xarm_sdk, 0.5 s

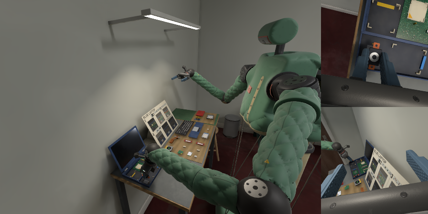R 635 -441 474, 62 77 -14, 78 -63 2, 110. L 804 306 61, 31 -11 -94, -33 -94 0, 21. Base. Camera 583 939 771, 15 -91 -38, -99 -14 -6
right.set_servo_cartesian([635.1, -441.4, 473.9, 171.7, -81.7, 59.3])
right.set_gripper_position(850)
left.set_servo_cartesian([804.1, 305.9, 60.9, 179.7, -19.5, -19.3])
left.set_gripper_position(161)
base.move(0.0, 0.0, 0.0)

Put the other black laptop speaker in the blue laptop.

right.set_servo_cartesian([635.4, -441.7, 474.2, 171.2, -81.7, 59.8])
left.set_servo_cartesian([806.2, 309.3, 36.4, 179.9, -19.9, -19.4])
left.set_gripper_position(93)
base.move(0.1, 0.0, 0.0)
